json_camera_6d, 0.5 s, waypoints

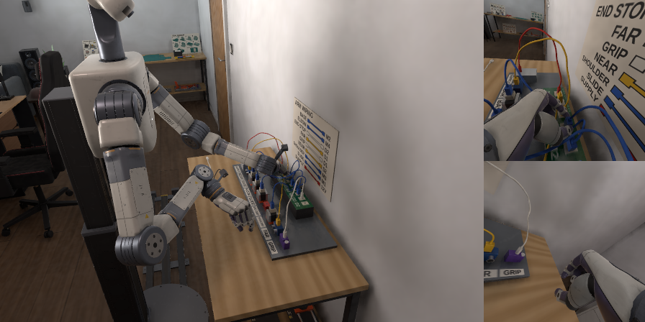R 11 221 1054, 28 93 24, 82 -11 -57, 12, tips 15 28 124, 15 66 125, 6 43 74, -10 40 66, -21 39 59. L 211 64 1444, 71 52 48, 29 41 -87, 4, tips 15 -33 124, 19 -59 125, 6 -45 62, -10 -43 56, -22 -42 51. Base. Camera 850, -4 -88 -48
{"right": {"position": [0.011, 0.221, 1.054], "rotation": [0.500, -0.357, 0.789, 0.818, -0.105, -0.565], "gripper": 0.012, "thumb": [0.015, 0.028, 0.124], "index": [0.015, 0.066, 0.125], "middle": [0.006, 0.043, 0.074], "ring": [-0.010, 0.040, 0.066], "little": [-0.021, 0.039, 0.059]}, "left": {"position": [0.211, 0.064, 1.444], "rotation": [0.648, -0.750, -0.137, 0.286, 0.406, -0.868], "gripper": 0.004, "thumb": [0.015, -0.033, 0.124], "index": [0.019, -0.059, 0.125], "middle": [0.006, -0.045, 0.062], "ring": [-0.010, -0.043, 0.056], "little": [-0.022, -0.042, 0.051]}, "base": [0.000, 0.000, 0.000]}

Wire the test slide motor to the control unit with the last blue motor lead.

{"right": {"position": [0.011, 0.221, 1.054], "rotation": [0.500, -0.357, 0.789, 0.818, -0.105, -0.565], "gripper": 0.012, "thumb": [0.015, 0.028, 0.124], "index": [0.015, 0.067, 0.125], "middle": [0.006, 0.043, 0.074], "ring": [-0.010, 0.040, 0.066], "little": [-0.021, 0.039, 0.059]}, "left": {"position": [0.211, 0.076, 1.451], "rotation": [0.648, -0.749, -0.138, 0.286, 0.407, -0.867], "gripper": 0.000, "thumb": [0.019, -0.064, 0.111], "index": [0.021, -0.030, 0.111], "middle": [0.006, -0.045, 0.062], "ring": [-0.010, -0.043, 0.055], "little": [-0.021, -0.042, 0.051]}, "base": [0.000, 0.000, 0.000]}
